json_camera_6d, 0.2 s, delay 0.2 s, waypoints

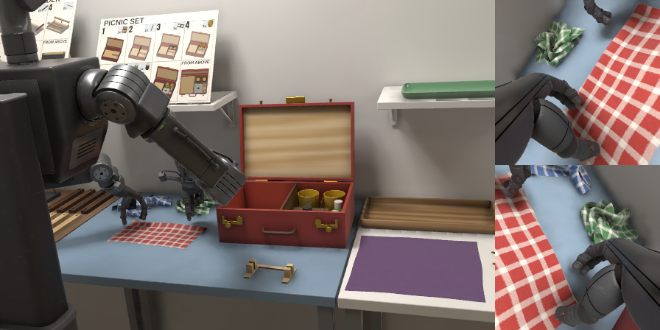R -175 151 1656, 6 99 9, -6 -9 99, 53, tips 12 7 104, 20 72 105, 5 72 105, -8 34 56, -18 33 50. L -350 165 1688, 1 98 20, -67 16 -72, 53, tips 12 -7 105, 20 -72 105, 5 -72 105, -8 -34 55, -18 -33 50. Base. Camera 1468, -8 -95 -29
{"right": {"position": [-0.175, 0.151, 1.656], "rotation": [-0.997, 0.060, -0.054, -0.059, -0.086, 0.995], "gripper": 0.053, "thumb": [0.012, 0.007, 0.104], "index": [0.020, 0.072, 0.105], "middle": [0.005, 0.072, 0.105], "ring": [-0.008, 0.034, 0.056], "little": [-0.018, 0.033, 0.050]}, "left": {"position": [-0.350, 0.165, 1.688], "rotation": [0.742, 0.126, -0.659, -0.671, 0.161, -0.724], "gripper": 0.053, "thumb": [0.012, -0.007, 0.105], "index": [0.020, -0.072, 0.105], "middle": [0.005, -0.072, 0.105], "ring": [-0.008, -0.034, 0.055], "little": [-0.018, -0.033, 0.050]}, "base": [0.000, 0.000, 0.000]}

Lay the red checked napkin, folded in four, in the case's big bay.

{"right": {"position": [-0.196, 0.150, 1.667], "rotation": [-0.932, 0.136, -0.336, -0.354, -0.138, 0.925], "gripper": 0.053, "thumb": [0.012, 0.007, 0.104], "index": [0.020, 0.072, 0.105], "middle": [0.005, 0.072, 0.105], "ring": [-0.008, 0.034, 0.056], "little": [-0.018, 0.033, 0.050]}, "left": {"position": [-0.337, 0.169, 1.666], "rotation": [0.487, 0.198, -0.851, -0.873, 0.144, -0.466], "gripper": 0.054, "thumb": [0.012, -0.007, 0.105], "index": [0.020, -0.073, 0.105], "middle": [0.005, -0.072, 0.105], "ring": [-0.008, -0.034, 0.055], "little": [-0.017, -0.033, 0.049]}, "base": [0.000, 0.000, 0.000]}
